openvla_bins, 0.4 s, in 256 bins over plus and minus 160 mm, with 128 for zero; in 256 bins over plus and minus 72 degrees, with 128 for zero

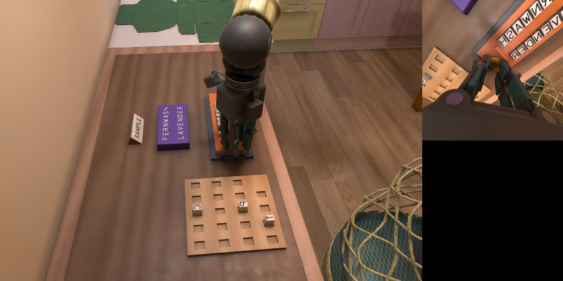R 55 0 709, -1 71 70, 83 -38 41, 22. Camera 555, 1 -71 -70

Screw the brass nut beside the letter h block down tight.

123 129 127 127 162 161 1
